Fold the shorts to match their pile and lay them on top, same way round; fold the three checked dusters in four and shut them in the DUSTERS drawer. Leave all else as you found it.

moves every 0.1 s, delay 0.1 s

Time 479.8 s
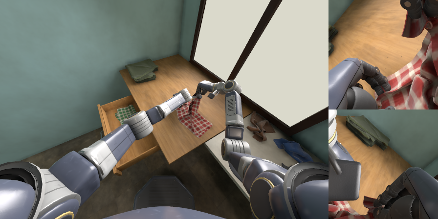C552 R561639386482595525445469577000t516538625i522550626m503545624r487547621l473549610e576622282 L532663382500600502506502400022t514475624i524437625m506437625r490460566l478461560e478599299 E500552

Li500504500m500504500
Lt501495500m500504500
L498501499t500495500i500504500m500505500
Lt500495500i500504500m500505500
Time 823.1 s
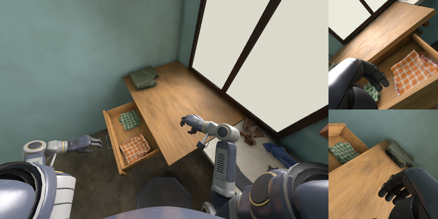C552 R534645321483597520437474573038t515520624i521573626m504574625r487574622l472575609e550638228 L402668299523596513417526451038t515480624i524427625m506427625r490460566l479461559e409624221 E500552

R501521499e499519498 L501521500e500520501
R501519499e500520500 L501519499e500520500
R501520499e500520500 L500519499e500520500
R501519499e500520500 L500518499e500520500
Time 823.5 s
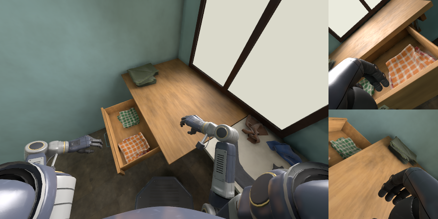C552 R534646321483597520437474574038t515520624i521573626m504574625r487574622l472575609e549638227 L402669299523596513417526451038t515480624i524427625m506427625r490460566l479461559e410624221 E500552

R501518499e500520500 L501517499e500519499
R501518499e500520500 L501518499e500519499
R501518499e500520500 L501518499e500520500
R501514499e503520502 L501513499e499519499
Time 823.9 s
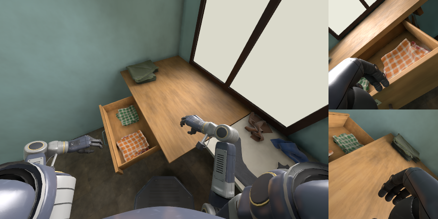C552 R534646322483597520437474574038t515520624i521573626m504574625r487574622l472575609e549638227 L402669299523596513417526451038t515480624i524427625m506427625r490460566l479461559e410624221 E500552

R501507499e503514503 L501506499e499512499
Re501505501
hold
hold
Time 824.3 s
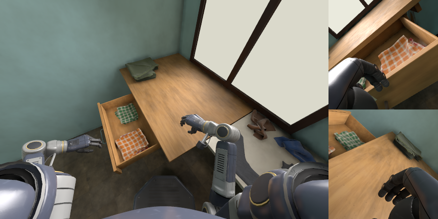C552 R534644321483597520437474574038t515520624i521573626m504574625r487574622l472575609e550638228 L402667299523596513417526451038t515480624i524427625m506427625r490460566l479461559e409624221 E500552

hold
L501502500501499499500t500496500i500504500m500504500e505505502
L501504499502497497500e512510504
L503507497503496495500t500496500i500504500m500504500e517512505
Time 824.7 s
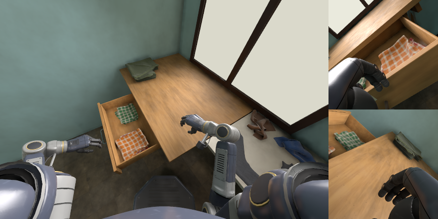C552 R534644321483597520437474574038t515520624i521573626m504574625r487574622l472575609e550638228 L402667299523596514417527451037t515479624i524428625m506427625r490460566l479461559e410624221 E500552

L503509496504496494500t500496500i500504500m500504500e518512506
L503509496505496493500i500504500m500504500e517511506
L502510497505496493500t500496500i500504500m500504500e514508505
L502510497504496494500t500496500i500504500m500504500e512507505
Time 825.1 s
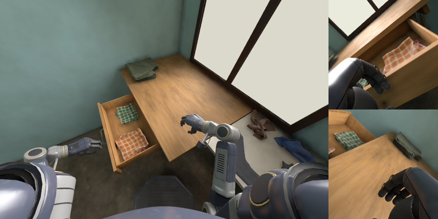C552 R534644321483597520437474574038t515520624i521573626m504574625r487574622l472575609e550638228 L403671299531593522424538448026t515474624i524433625m506433625r490460566l479461559e418629224 E500552

L503509497504495494500t500496500i500504500m500504500e512506504
L505510499505496494500t500496500i500504500m500504500e512506506
L507510501505497493500t500496500i500504500m500504500e512506509
L511511503505497493500t500496500i500504500m500505500e512506510
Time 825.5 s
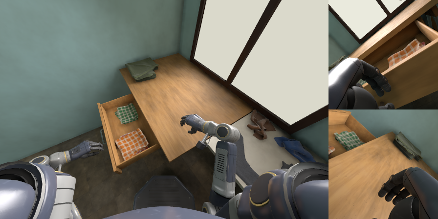C552 R534644322483597520437474574038t515520624i521573626m504574625r487574622l472575609e550638228 L405675298538587531431549446017t515470624i524438625m506438625r490460566l479461559e423632226 E500552

L513511505505497494500t500496500i500504500m500505500e512506510
L511509505505498495500t500496500i500504500e508504508
L508506503504499496500t500498500i500501500m500499500e505503506
L504503501t500494498i500503499m500503499r500500499
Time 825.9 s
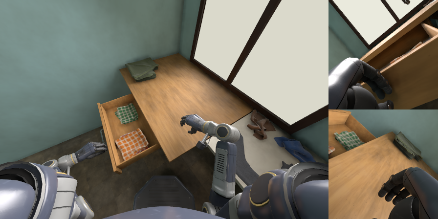C552 R534644321483597520437474574038t515520624i521573626m504574625r487574622l472575609e550638228 L409680301545580539439560448007t516465624i524443625m506443625r490460566l479461559e428635230 E500552

Lt499498500i500501500m500501500r500501500
Lt500495498i500502499m500503499r500500499
Lt501491497i499505498m500504498r500500497l500499498
L501499500t500502501i500499501m500499501r500500501l501500500
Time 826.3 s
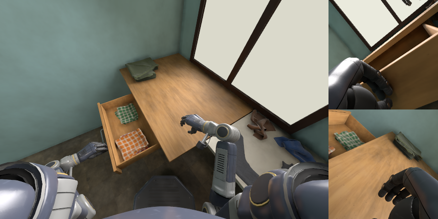C552 R534644321483597520437474574038t515520624i521573626m504574625r487574622l472575609e550638228 L410681301547579540440562449001t515461624i524445625m506445625r490460566l479461559e428635231 E500552

L502499501t500499500i500500501m500501500r500500501
L504499501t500501500r500499498l500499498
L506499502t500503501i500499500m500499500r500500501l500500501e507502504
L508499503m500498501r500500501l500500501e509503506
